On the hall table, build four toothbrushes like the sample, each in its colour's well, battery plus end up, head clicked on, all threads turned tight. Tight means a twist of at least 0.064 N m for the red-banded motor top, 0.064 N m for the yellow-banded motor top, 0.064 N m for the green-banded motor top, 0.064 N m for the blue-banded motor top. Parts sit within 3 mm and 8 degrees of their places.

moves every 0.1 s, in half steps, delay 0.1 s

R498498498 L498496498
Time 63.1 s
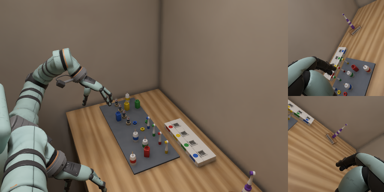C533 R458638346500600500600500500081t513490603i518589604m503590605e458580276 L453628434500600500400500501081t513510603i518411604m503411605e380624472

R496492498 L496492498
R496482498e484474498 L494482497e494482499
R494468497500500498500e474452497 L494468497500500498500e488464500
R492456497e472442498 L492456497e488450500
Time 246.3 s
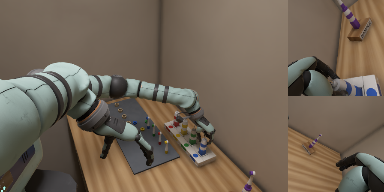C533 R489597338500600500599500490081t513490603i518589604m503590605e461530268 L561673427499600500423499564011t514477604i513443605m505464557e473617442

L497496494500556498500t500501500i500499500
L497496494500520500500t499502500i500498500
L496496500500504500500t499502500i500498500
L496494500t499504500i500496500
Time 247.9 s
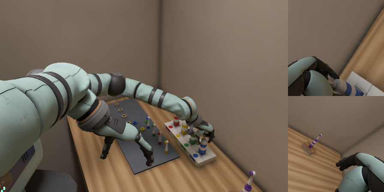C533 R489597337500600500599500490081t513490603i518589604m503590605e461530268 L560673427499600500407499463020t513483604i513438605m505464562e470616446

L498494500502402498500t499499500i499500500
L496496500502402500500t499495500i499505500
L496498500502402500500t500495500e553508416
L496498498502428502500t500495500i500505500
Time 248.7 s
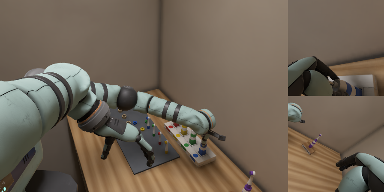C533 R489597337500600500599500490081t513490603i518589604m503590605e461530269 L561673427500600500448500414013t513479605i512443606m505464562e478619434

L498496500500596502500t501486496i502513496m500500497
L498496498498598500500
L498496498498598500500t501486496i502513496m500500497
L498496498500596500500t500486496
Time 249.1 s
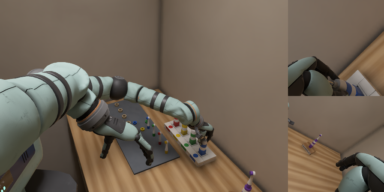C533 R489597338500600500599500490081t513490603i518589604m503590605e461530268 L560673427499600501404499471011t513478604i513444605m506463559e470616447

L498496498498596500500m500500497
L498494500498596500500
L500494502498596500500t501487497
L500496500498596500500t500494499i500506499
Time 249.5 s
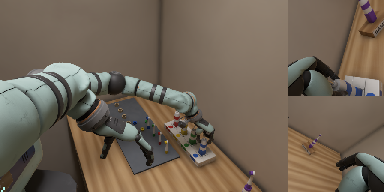C533 R489597338500600500599500490081t513490603i518589604m503590605e461530268 L560673427498600501409498542011t513477604i513444605m506463556e470615447

L500496498498596500500t499500500i500499500m500500501
L497496496498572498500t499501500
L495496493500534498500t499501500i500499500
L496494498502484500500t499502500i500498500
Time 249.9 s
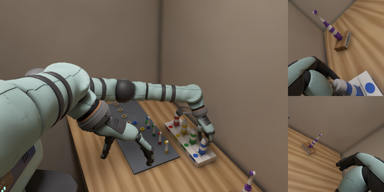C533 R489597337500600500599500490081t513490603i518589604m503590605e461530268 L561673426500600500441500581014t513480605i513443605m506463557e478615436

L498494502502438500500t500503500i500497500
L496496501502416500500t500504500i500496500m500500502
L496496498500410498500t500503500m500500504
L497496494500408498500i500498500m500500504
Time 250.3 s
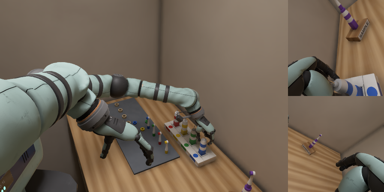C533 R489597338500600500599500490081t513490603i518589604m503590605e461530268 L560673427499600501407499537019t513483605i513439605m506463559e469614448

L497496494498408500500
L498496498498408498500m500500502e511496491
L500496500500408498500
L500494500500408498500
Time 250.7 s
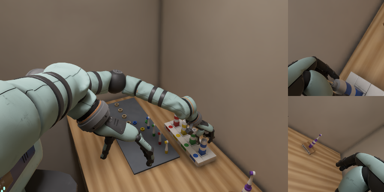C533 R489597337500600500599500490081t513490603i518589604m503590605e461530268 L560673427499600500405499469020t513484605i513438605m506464562e471613447

L498496502502406500500t500499500i500501500
L498496500502406500500t500495500i500505500
L496496498502408500500
L496496498502432500500t500495500i500506500
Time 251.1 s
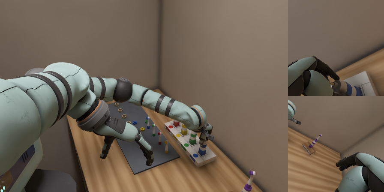C533 R489597338500600500599500490081t513490603i518589604m503590605e461530269 L561673427500600500447500415015t513480605i513441606m506464562e478617435

L496496498502468500500t500495500i500506500
L496496500500516502500t499500500i500502500
L496496500500560502500t501495498i501506498m500500499
L496498500500584500500t501489497i501510497m500500497e464484564
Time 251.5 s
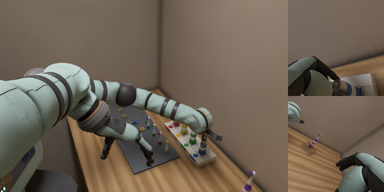C533 R489597337500600500599500490081t513490603i518589604m503590605e461530269 L561673427499600500441500419013t513479605i513444606m506464562e477617436

L498498500500592500500t501486496i502513496
L498496498500594500500m500500497
L499496496498594500500t501486496i502513496m500500497
L499496496498592502500t500486497
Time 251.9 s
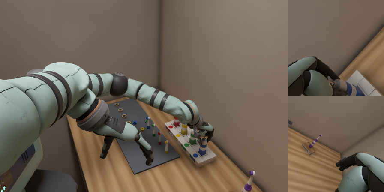C533 R489597338500600500599500490081t513490603i518589604m503590605e461530268 L560674427499600501403499477011t513478604i513445605m506463559e470613448

L498496500498592500500m500500497
L498496500498592500500
L498496500500592500500
L500496500498592498500m500500498
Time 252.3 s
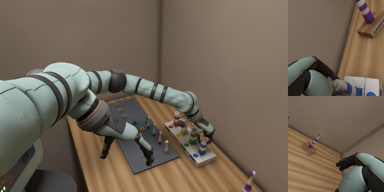C533 R489597338500600500599500490081t513490603i518589604m503590605e461530268 L560673427498600501410498544011t516478605i513445605m506463556e470613447

L500496498498592498500
L497496494498568498500t494487496m500500498
L495496493500532500500
hold
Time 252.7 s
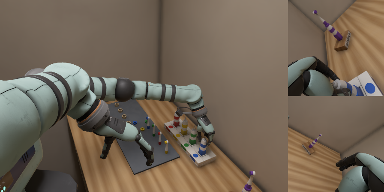C533 R489597337500600500599500490081t513490603i518589604m503590605e461530268 L561673426500600500441500581010t519477604i513445605m506463554e478615437

Lt491488496i502513496m500499499
Lt497486496i503515495m500500501
Lt500494498i501506498
Lt501505500i499496500m500501502
Li499495500m500500502
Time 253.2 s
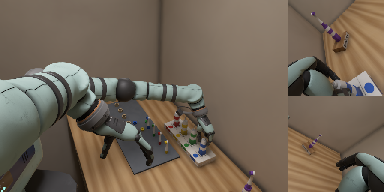C533 R489597338500600500599500490081t513490603i518589604m503590605e461530268 L560673427499600500441499581010t521477604i513445605m506463555e479614436

Lm500500502
Lm500500502
Lm500500502
Lt499499500i500502500
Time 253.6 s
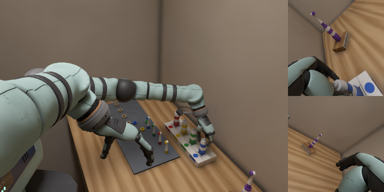C533 R489597338500600500599500490081t513490603i518589604m503590605e461530268 L561673427499600500441499581017t520482604i512440605m506464557e479614437

Lt499493499i501508499
Lt498485497i502515497m500500501
Lt499482496i503517496
Lt495485497m500500501
